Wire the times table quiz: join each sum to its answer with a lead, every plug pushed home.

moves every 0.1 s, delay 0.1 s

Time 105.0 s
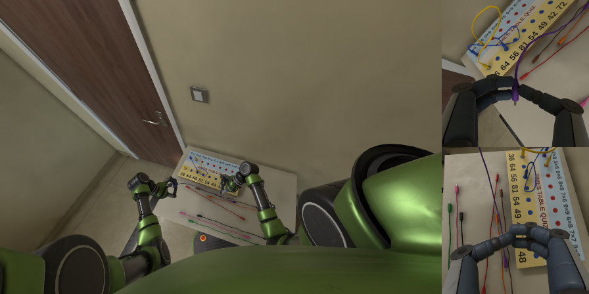C558 R502715319452584526535492593000t500492627i512501629m488501629e555656238 L432722320547574548535535413005t500512627i512490630m488490630e441657234

hold
Rt500502499i500499499m500498499
Rt500506496i500496497m500496497
Rt500506496i500495497m500495497
Rt500503498i500497499m500497499
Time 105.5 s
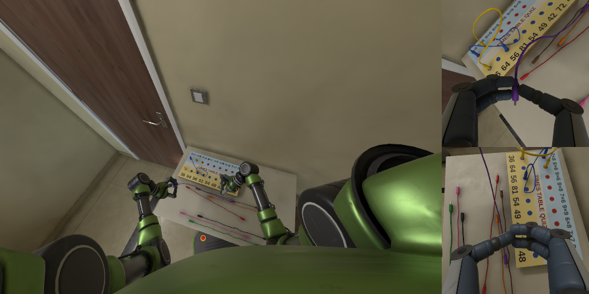C558 R502716319452584526535492593000t500492627i512501628m488501628e555655238 L432722320547574548535535413005t500512627i512490630m488490630e441656234

Rt500501499i500500499m500500499 L502497500502500501500
Rt500495501i500508501m500508501 L506494501505500503500
Rt500489502i500517502m500516502 L510489503508501505500
Rt500488503i500518502m500518502 L515485504510501507500
L517482506511502509500
L520480506511503509500
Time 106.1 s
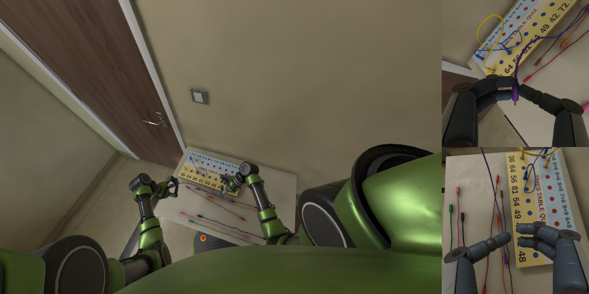C558 R502716319452584526535492593017t500482629i512516630m488516630e555655238 L436719321543572554532543416005t500512627i512490630m488490630e444656228

L523477508512504510500
L528472511513505512500
R507501499500501503500 L534466513515505514500
R518503498500503508500 L539460515517506516500
R531509495501505514500 L543456515519506516500
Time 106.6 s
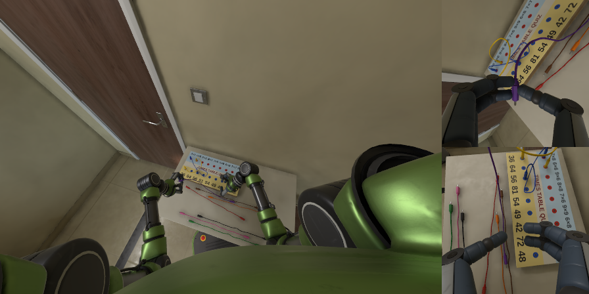C558 R502716319451583526535492593023t500479629i512520630m488520630e555655238 L444710325536569562520560422005t500512627i512490630m488490630e446656221

R540515493502508519500 L546453516519506515500
R543519490505511523500 L547451516518507513500
R542519490508513524500 L549449516516508512500
R538517488511515524500 L550448516515508510500
R535514489514517523500 L552446515515509508500
